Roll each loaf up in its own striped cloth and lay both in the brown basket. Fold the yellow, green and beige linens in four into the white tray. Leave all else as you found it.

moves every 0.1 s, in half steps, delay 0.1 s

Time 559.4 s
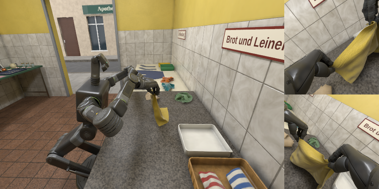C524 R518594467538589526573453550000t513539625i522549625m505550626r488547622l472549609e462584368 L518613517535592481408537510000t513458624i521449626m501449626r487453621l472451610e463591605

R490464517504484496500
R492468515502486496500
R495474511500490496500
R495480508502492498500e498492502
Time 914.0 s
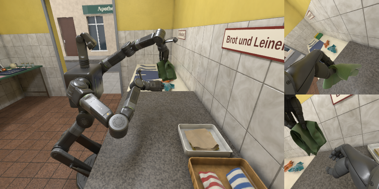C524 R525592493522548585597483484030t515524624i521569626m504569625r487570622l472572609e466605386 L543553519504600506458507410000t515462625i522448626m504448626r487453622l473451609e470529540

R498488466510498503500 L495462491498530498500
R500488466510498505500 L497464490498530498500
R502486468511500505500 L497466488498530498500
R501486470511500505500 L495468487498530498500
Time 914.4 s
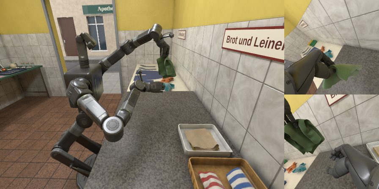C524 R525590486520542589598487484030t515524624i521569626m504569625r487570622l472572609e461603380 L543545516507600504439507421000t515462625i522448626m504448626r487453622l473451609e468526544

R499486472510498505500 L493468487498530498500
R499484474510498503500 L493470487498530496500
R500484478510498503500 L496472485498530496500
R500484480510498505500 L496472485498530498500
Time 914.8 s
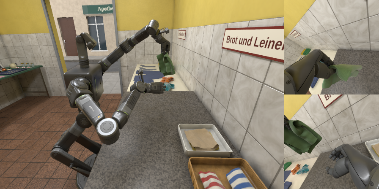C524 R526587479518535592598492484030t515524624i521569626m504569625r487570622l472572609e457602375 L543539513509600502423508437000t515462625i522448626m504448626r487453622l473451609e466524548

R500482482512500503500 L496474483498530498500e491488511
R500480484512500501500 L494478483498530498500
R500480486510500501500 L494480481498530498500
R502480486510502501500 L494480481498530500500
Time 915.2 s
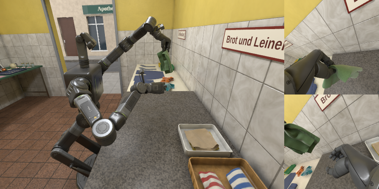C524 R526583475517528594599495484030t515524624i521569626m504569625r487570622l472572609e455600372 L542534509511599499411509455000t515462625i522448626m504448626r487453622l473451609e465522551

R502478486512504499500 L492480479496530500500
R504478486512504499500 L492480477496530498500
R505474489510502499500 L491482475498530498500
R507474491510502499500 L491482475498530500500
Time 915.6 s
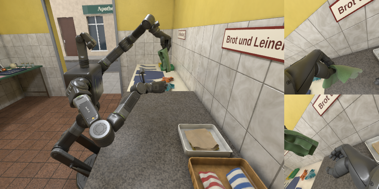C524 R527579472519520596598497482030t515524624i521569626m504569625r487570622l472572609e453601371 L541530503511599495403509476000t515462625i522448626m504448626r487453622l473451609e465523552

R507472491512502499500 L491484475496530500500
R507472491512504499500 L491486473496530498500
R509470493510504499500 L491486471498530498500
R509468495510502499500 L489486469498530500500
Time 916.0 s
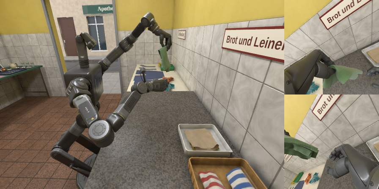C524 R530573470521512597598498479030t515524624i521569626m504569625r487570622l472572609e453601371 L540528497510599491400510498000t515462625i522448626m504448626r487453622l473451609e466523551

R508470497510502499500 L489488471498526500500
R508474497510502499500 L491490475498524498500
R506478499508502501500 L492494481498520500500
R504484502504502500500 L493496487498514500500
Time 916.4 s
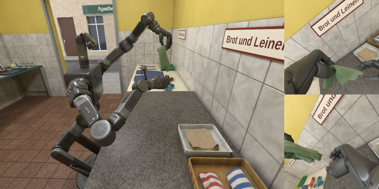C524 R532567468522505597598500478030t515524624i521569626m504569625r487570622l472572609e455601372 L538526490508599488402510517000t515462625i522448626m504447626r487453622l473451609e467524549

R500490504
hold
hold
hold
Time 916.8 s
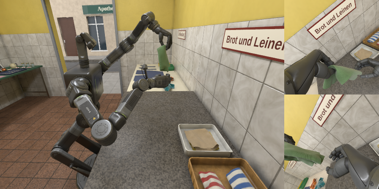C524 R532566468523504597597500477030t515524624i521569626m504569625r487570622l472572609e455602373 L538525489508599487403510521000t515462625i522449626m504447626r487453622l473451609e467525549

R498498502
hold
L495498506
hold
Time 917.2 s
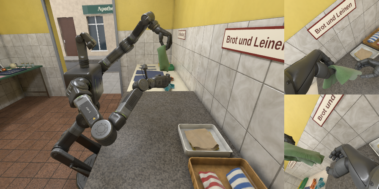C524 R532566468523504597597500477030t515524624i521569626m504569625r487570622l472572609e455602373 L538525489508599487403510521000t515462625i522449626m504447626r487453622l473451609e467525549

hold
hold
hold
hold
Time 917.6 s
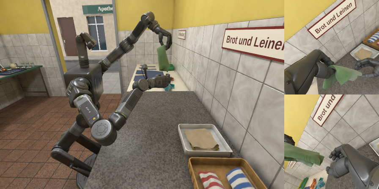C524 R532566468523504597597500477030t515524624i521569626m504569625r487570622l472572609e455601373 L538525489508599487403510521000t515462625i522449626m504447626r487453622l473451609e467525549

hold
hold
hold
hold
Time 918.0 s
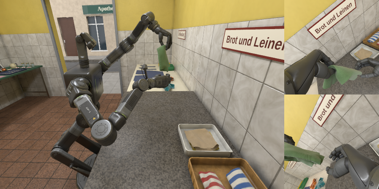C524 R532566468523504597597500477030t515524624i521569626m504569625r487570622l472572609e455601373 L538525489508599487403510521000t515462625i522449626m504447626r487453622l473451609e467525549

hold
hold
hold
hold
hold
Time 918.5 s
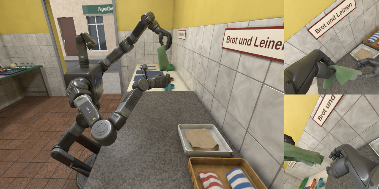C524 R532566468523504597597500477030t515524624i521569626m504569625r487570622l472572609e455601373 L538525489508599487403510521000t515462625i522449626m504447626r487453622l473451609e467525549

hold
R499500508t500497500i500503500m500503500r500503500l500503500
R500504516
R503510525502500500500
R503514530
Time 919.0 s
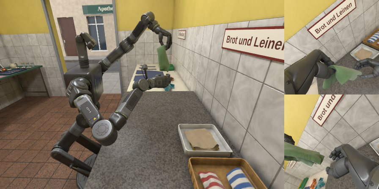C524 R533567470523504597597500477035t515522624i521572626m504572625r487572622l472575609e457603375 L538525489508599487403510521000t515462625i522449626m504447626r487453622l473451609e467525549

R504514533
R505512531
R501510524
R500508516
